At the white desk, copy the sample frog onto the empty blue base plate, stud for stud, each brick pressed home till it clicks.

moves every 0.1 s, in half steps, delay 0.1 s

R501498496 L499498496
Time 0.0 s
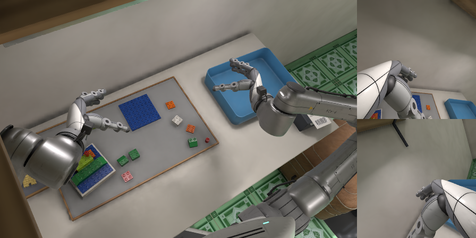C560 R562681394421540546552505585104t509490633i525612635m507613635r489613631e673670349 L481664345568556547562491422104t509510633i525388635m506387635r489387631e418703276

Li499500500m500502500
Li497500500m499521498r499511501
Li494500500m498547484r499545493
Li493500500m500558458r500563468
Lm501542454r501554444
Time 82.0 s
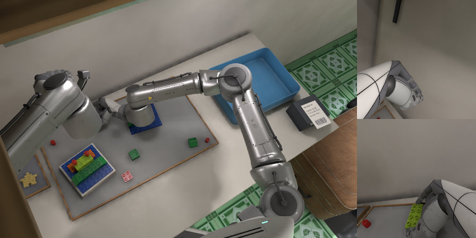C560 R449755384430564467459502591039t512512634i516587636m507547578r489543569e572684387 L445669374507557582600500491000t517457634i519444636m507453574r489455566e436620253

Rt501520498i502481497m500500497r500500497 Lt501497499
Rt501520498m500500497r500500497
Rt501520498m500500497r500500497
Rt501520498m500500497r500501497
Rt501520498m500500497r500501497
R502488499t501520498m500500497r500501497
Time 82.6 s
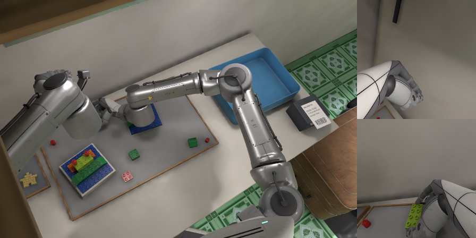C560 R449755384430564467459502591039t512512634i517586635m507547572r489544564e572684387 L445669374507557582600500491000t517457633i519444636m507453574r489455566e436620253

R502468499t501520498m500500497
R510456501500508500500t501520498m500501498r500501498e501468498
R523456501500522500500t502520498m500501498
R535464502501532498500t502520498r500502499
R543472504500538500500t502520498
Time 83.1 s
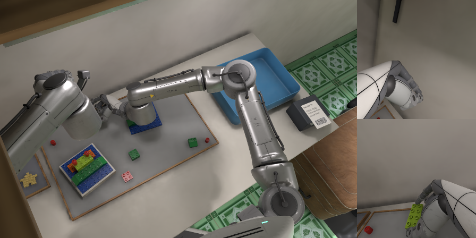C560 R451747385428564472466502594039t512512634i517586635m507548568r489545561e574679387 L445669374507557582600500491000t517457633i519444636m507453574r489455566e436620253

R544478505500540500500t502520498
R543484504500542500500t502520498
R540488506500542500500t502520498
R539492503500540500500t502520498i501482498
R537494503500540500500t502520498e476502495
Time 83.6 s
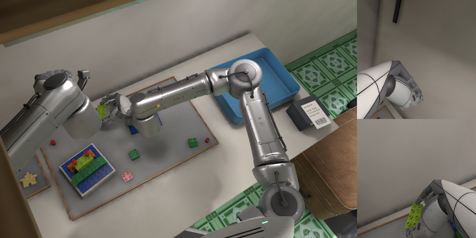C560 R462742388423564499501503600039t512512634i517586635m507548568r489547560e577680388 L445669374507557582600500491000t517457633i519444636m507453574r489455566e436620253

R536496505500540500500t502520497e473502494
R537496503501542498500t502520498i501481497e469504493
R536498505501542498500t502519498e469508493
R534498504500540500500t502519498e464506489
R534500504500540500500t502519498e464508489
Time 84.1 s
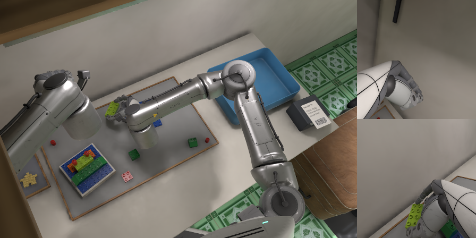C560 R472741390427564526536503593039t512513634i517587636m507548568r489547560e571680387 L445669374507557582600500491000t517457633i519444636m507453574r489455566e436620253

R535500502501542498500t502519498e464506489
R534498504500542500500t502519498e453482482
R534502504500542500500t502519498e454472480
R536502506501542498500t502519498e453464476
R536504506499540498500t502519498e457468477
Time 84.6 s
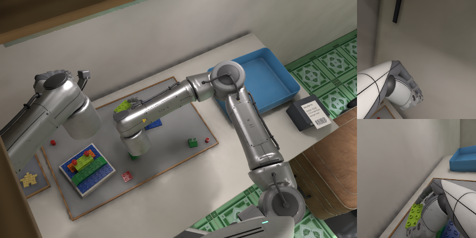C560 R481741393441563550566503575039t512513634i517587636m507548568r489547560e562677383 L445669374507557582600500491000t517457633i519444636m507453574r489455566e436620253

R539504508498542499500t502519498e463474478
R541506508500540500500t502519498e466478480
R541510508501538498500t502519498e472488483
R535512508501532498500t502519498e479492487
R529512507500524500500t502519498e482500490
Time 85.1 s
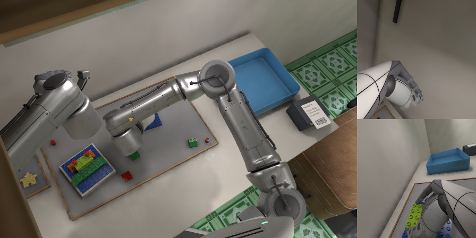C560 R492743396462564567588503547039t512513634i517587636m507548568r489547560e553670378 L445669373507557582600500491000t517457633i519444636m507453574r489455566e436620253

R520510504500516500500t502519498e491502495
Rt502519498
R504500499t502519498
Rt502519498
Rt502519498
R500502500t502519498
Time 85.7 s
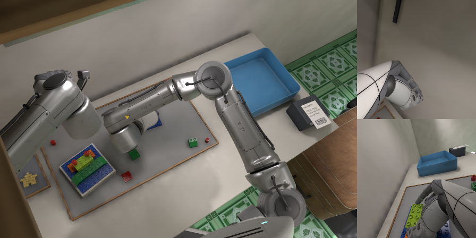C560 R496745397471564571593503536039t512513634i517587636m507548568r489547560e551669377 L445669373507557582600500491000t517457633i519444636m507453574r489455566e436620253

R500508500498500499500t502519498e489502495
R500510500t502519498e486496492
R500506500t502519498e488496492
R501504498500500500500t502519498e490496493
R504502499t502519498e492494493
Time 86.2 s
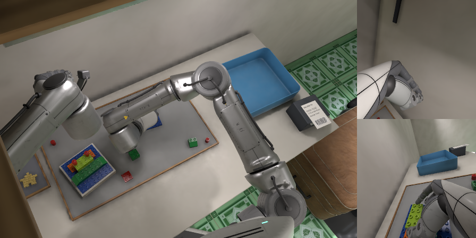C560 R496747397471564571593503536039t512513634i517587636m507548568r489547560e549668376 L445669373507557582600500491000t517457633i519444636m507453574r489455566e436620253

R504500501t502519498e490488491
R501500502t502519498e488488490
R500498500t502519498e490494493
R498498499t502519498
R499500498t502519498
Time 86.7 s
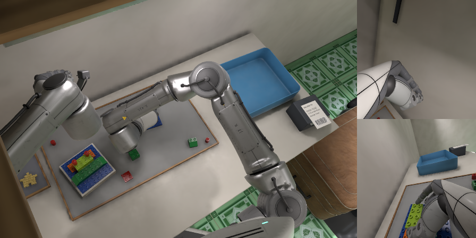C560 R496747397471564571593502536039t512513634i517586636m507548568r489547560e547665374 L445669373507557582600500491000t517457633i519444636m507453574r489455566e436620253

R500500494t502519498
R504500495t502519498
R506498495t502519498
R506502500
R502506501t502519498
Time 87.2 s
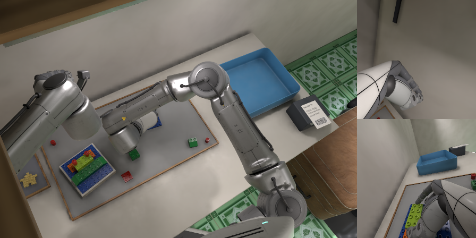C560 R496747397471564571593502536039t512513634i517586636m507548568r489547560e547665374 L445669373507557582600500491000t517457633i519444636m507453574r489455566e436620253

R501510502
R501514502
R501516502
R502518501
R501518502
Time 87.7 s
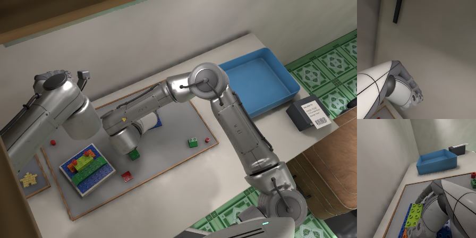C560 R496749397471564571593503536039t512512634i517586635m507548568r489547560e546666374 L445669373507557582600500491000t517457633i519444636m507453574r489455566e436620253

hold
Rt501519498
Rt501519498
Rt501519498
R502508501t501510499i500490499
R502500501500500500500t500501500i500499500
R502496501t500499500i500501500
R502494499
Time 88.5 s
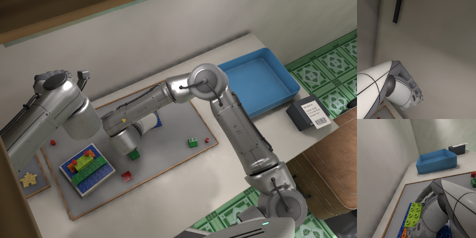C560 R496749397471564571593503536040t512512634i518587635m507548568r489547560e546667374 L445669373507557582600500491000t517457633i519444636m507453574r489455566e436620253

R504484495t500499500i500501500e499486496
R507466490e496462486
R523454480500502500500t499496500i500503500e506448487
R549452469500506500500t500497500i500505500m500499504r500498504e513440485
R572462461502508501500t500498500i499505500m500498507r500499505e517442486
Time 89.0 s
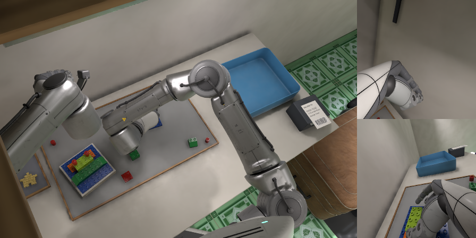C560 R498744395471564571594503535043t512510634i518589635m507548568r489547560e547659372 L445669373507557582600500491000t517457633i519444636m507453574r489455566e436620253

R586472457502510499500m500498508r500499506e522458496
R593482453502512499500i499501500m500500507r500499506e518464495
R596490451502514499500i499500500m500501505r500499505e508468488
R596496451502514499500m500501504r500498504e508480494
R596500451502516499500r500499502e511498505
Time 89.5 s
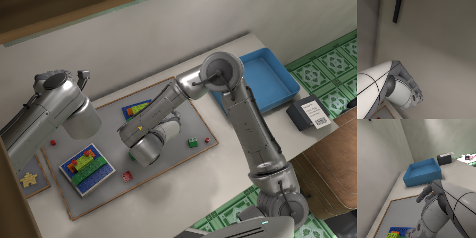C560 R519737383477562575596502528047t512508634i517594635m507547578r489544569e551647369 L445669374507557582600500491000t517457633i519444636m507453574r489455566e436620253

R596506451502516501500
R596512449502516499500e496506501
R594518451502514499500e480504490
R594522451502514499500e478520498
R589528453502514499500e482540511
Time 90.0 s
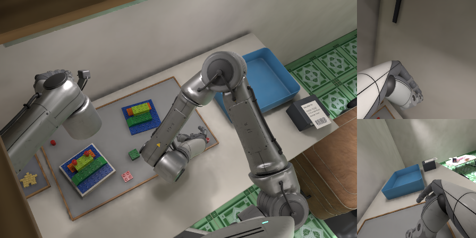C560 R544739371486560579599502516047t512508634i516594635m507547580r489543571e551646368 L445669374507557582600500491000t517457633i519444636m507453574r489455566e436621253

R579534459502512501500
R562538466500508500500
R547534476501506498500
R527524485
R513512491
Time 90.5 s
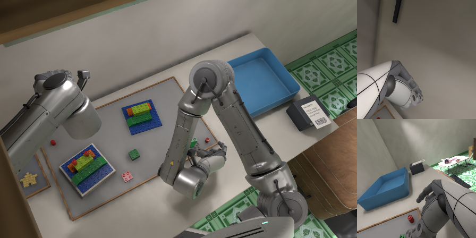C560 R562747361492559581600502508047t512508634i516594635m507547580r489543571e546659371 L445669374507557582600500491000t517457633i519444636m507453574r489455566e436621253

hold
hold
hold
R500508515500498500500t500502500i500497500
R500518529499496502500t501506500i500493500
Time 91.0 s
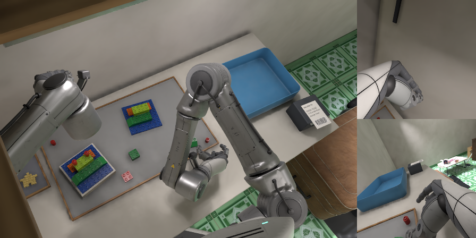C560 R564749361493559581600501508047t512508634i516594635m507547580r489543571e545661371 L445669373507557582600500491000t517457633i519444636m507453574r489455566e436620253

R500524535499496502500t501509500i500490500
R500524534500496500500t502510500i500489500
R499518525t502509500i500489500
R499512516t501508500i500489500
R500506508t501507500i500495500
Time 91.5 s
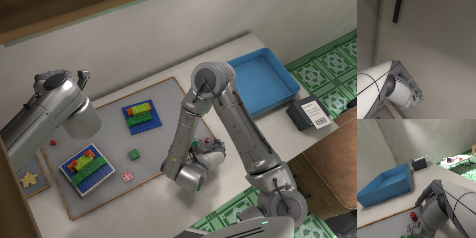C560 R563755369490559580599501511027t514520634i516579636m507547580r489543571e549663374 L445669374507557582600500491000t517457633i519444636m507453574r489455566e436621253

Rt501507500i500495500
Rt500502500i501494499
Rt500513497i502481495m500500497r500500498
Rt500501500i500498500m499500500r500500501
Rt500502500i499500501r500500501
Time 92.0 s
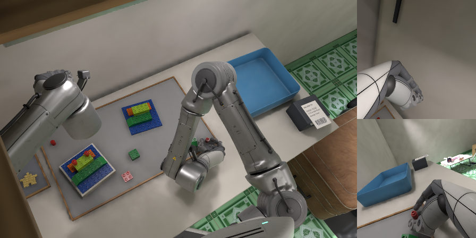C560 R563755370490559580599502511008t515531633i518563633m507547579r489543570e549663374 L445669373507557582600500491000t517457633i519444636m507453574r489455566e436620253

Ri499505502m500500502
Rt500508498i501493498m500500498r500500498
Rt500500501i500500501m500500501r499500500
Rt500502501i500498501m500500501r500500501
Ri500501500m500500501r500500501
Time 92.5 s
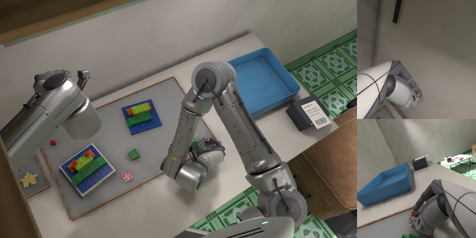C560 R563755370490559580599502511009t515532634i517566636m507547580r489543571e549663374 L445669374507557582600500491000t517457633i519444636m507453574r489455566e436620253

Rt501512497i501489496m500500497r500500498
Rt500501500i500499500m500499500r501500500
Rt500502500m500500501
Rt500509498i501493498m500500499r500500499
Rt501517495i502485494m500500496r499500497
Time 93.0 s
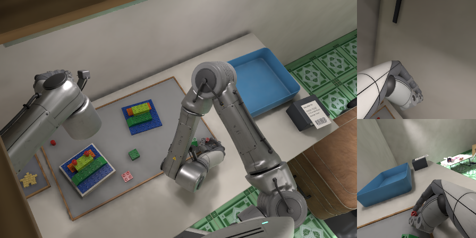C560 R563755370490559580599502511005t516534634i517564635m507547580r490543571e549663374 L445669374507557582600500491000t517457633i519444636m507453574r489455566e436620253

Rt501518494i503482493
Rt501519494i503482493m500500497r500500497
Rt501519493m500500497r500500497
Rt501519493m500500497r500500497
Rt501519493m500500497r500501497
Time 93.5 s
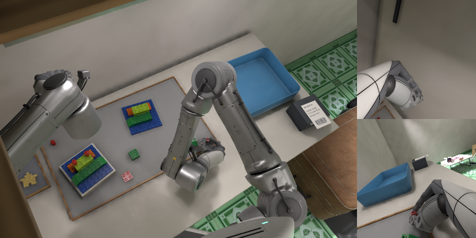C560 R563755370490559580599502511002t516536634i517562635m507547575r489543566e549663374 L445669374507557582600500491000t517457633i519444636m507453574r489455566e436620253

R502496499t501518494m500500497r500501497
R502480499t501518494m500500497r500501497
R498462499t501518494m500500497r500501497
R475448507500498500500t501518494m500500497
R449442518500496500500t501518494m500501497r500501499
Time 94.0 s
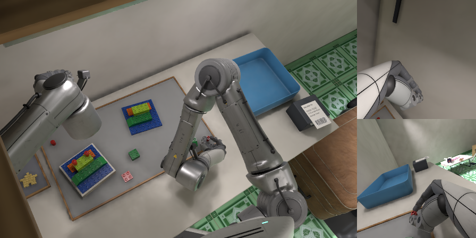C560 R562750370490559580599502511002t516536634i517562635m507547570r489545561e551659374 L445669374507557582600500491000t517457633i519444636m507453574r489455566e436620253

R425448528500494500500t501518494r500502499e508434473
R411460532500492500500t501518494
R402472534502488501500t501518494
R400478533502488501500t501518494
R400484535502488501500t500518494
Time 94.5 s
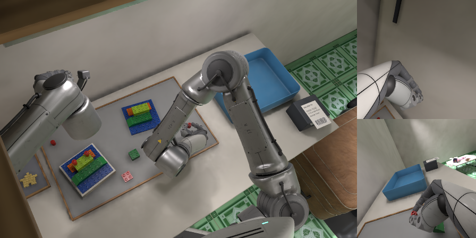C560 R540740378485559579598501518003t516536634i517562635m507548568r489547560e552645368 L445669373507557582600500491000t517457633i519444636m507453574r489455566e436620253

R402490535502488501500t500518494
R402494535502488501500t500518494
R400496535502486501500t500518494
R400500535502486501500t500518494
R400506535502488501500t500518494
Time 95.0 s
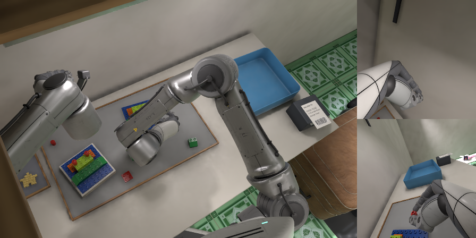C560 R514737388478559578596500527003t516536634i517562635m507548568r489547560e546645364 L445669373507557582600500491000t517457633i519444636m507453574r489455566e436620253

R407510533502490501500t500518494e457530483
R416512529500492500500t500518494e461530484
R437514523500492500500t500518494
R456514516t500518494
R479510506501496502500t500518494
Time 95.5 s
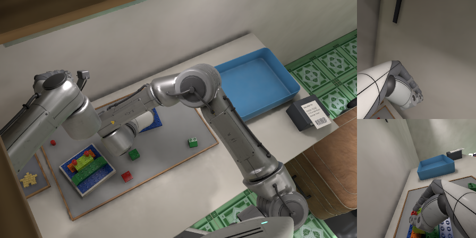C560 R492740396473559576594500533003t516536634i517562635m507548568r489547560e536651360 L444669373507557582600500491000t517457633i519444636m507453574r489455566e436620253

Rt500518494
R502500499t500518494
Rt500518494i503482493
R502500499t500518494
R503506497t500518494
R504510495t500518494
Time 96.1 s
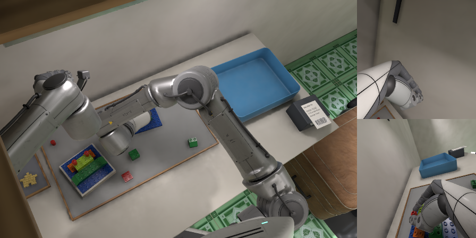C560 R490741396472558576594500534003t516536634i517562635m507548568r489547560e535653360 L445669373507557582600500491000t517457633i519444636m507453574r489455566e436620253

R503510497t500518494
R502506499t500518494
R504504501t500518494
Rt499518494
Rt499518494
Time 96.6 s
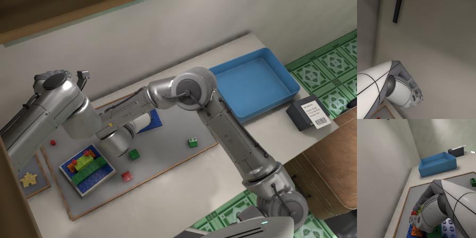C560 R490743396472558576594500534003t516536634i517562635m507548568r489547560e534655360 L445669373507557582600500491000t517457633i519444636m507453574r489455566e436620253

R499500502t499518494
R498500499t499518494
Rt499518494
R501498496t499518494
R502498494t499518494
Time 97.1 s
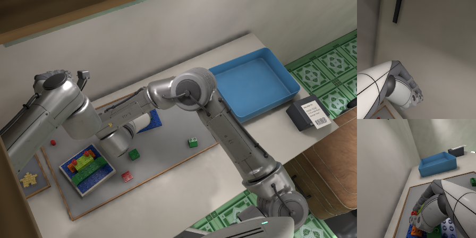C560 R490744396472558576594500534003t516536634i517562635m507548568r489547560e534655360 L445669373507557582600500491000t517457633i519444636m507453574r489455566e436620253

R504498495t499518494
R507500498t499518494
R506500502t499518494
R503500503t499518494
R501502502t499518494
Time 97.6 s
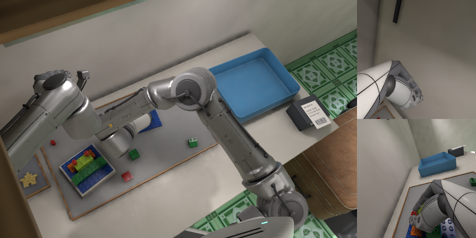C560 R490744395472558576594500534003t516536634i517562635m507548568r489547560e534655360 L445669373507557582600500491000t517457633i519444636m507453574r489455566e436620253

R502504501t499518494
Rt499518494
R502502501t499518494
Rt499518494
Rt499518494
